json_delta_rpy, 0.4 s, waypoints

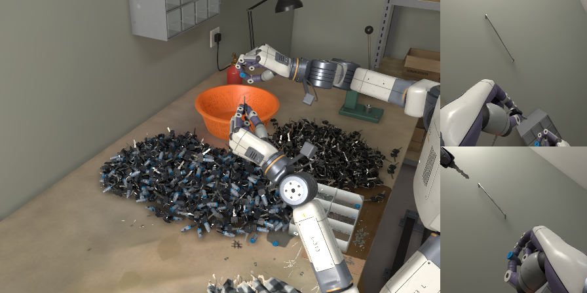R 633 -96 438, 89 -9 -44, 44 35 82, 1, tips 18 34 106, 19 56 107, 6 45 63, -10 43 56, -22 42 51. L 577 103 433, 31 -89 34, -88 -40 -25, 0, tips 15 -38 124, 16 -53 125, 6 -45 63, -10 -43 56, -22 -42 50. Base. Camera 415 992 908, 20 -82 -54, -97 -24 1

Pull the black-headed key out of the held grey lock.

{"right": {"position": {"x": 14.6, "y": -100.0, "z": -34.7}, "rotation": {"roll": 2.7, "pitch": 12.7, "yaw": -9.4}, "grip": 0.00, "thumb": {"thumb_x": 1.3, "thumb_y": 14.9, "thumb_z": -8.0}, "index": {"index_x": 2.9, "index_y": -13.5, "index_z": -8.7}, "middle": {"middle_x": 0.0, "middle_y": 0.0, "middle_z": -0.1}, "ring": {"ring_x": -0.3, "ring_y": -0.6, "ring_z": -0.1}, "little": {"little_x": 0.4, "little_y": 0.0, "little_z": -0.1}}, "left": {"position": {"x": -21.7, "y": 30.7, "z": -2.6}, "rotation": {"roll": 7.2, "pitch": -5.7, "yaw": 3.5}, "thumb": {"thumb_x": 6.0, "thumb_y": -26.0, "thumb_z": -12.0}, "index": {"index_x": 4.9, "index_y": 26.0, "index_z": -14.1}, "middle": {"middle_x": 0.0, "middle_y": 0.0, "middle_z": -0.2}, "ring": {"ring_x": -0.4, "ring_y": 0.5, "ring_z": -0.2}, "little": {"little_x": 0.4, "little_y": 0.0, "little_z": -0.1}}}
